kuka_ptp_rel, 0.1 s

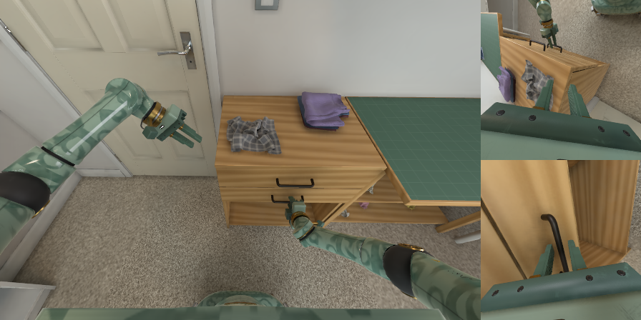R joints 35 24 -84 53 -38 -43 47, 516 -231 562, 82 -1 -57, -57 0 -82, 28. L joints 63 36 -49 79 121 -95 58, 564 150 911, 1 -64 -77, 1 77 -64, 30. Torso joints 296. Base. Head 0 52. Camera 159 0 1325, 62 0 -78, 0 -100 0

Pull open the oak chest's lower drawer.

R: PTP_REL {A1 0.01, A2 -0.04, A3 0.00, A4 -0.06, A5 0.01, A6 0.03, A7 -0.02}
L: PTP_REL {A1 0.01, A2 -0.03, A3 0.01, A4 -0.09, A5 0.02, A6 -0.02, A7 -0.05}
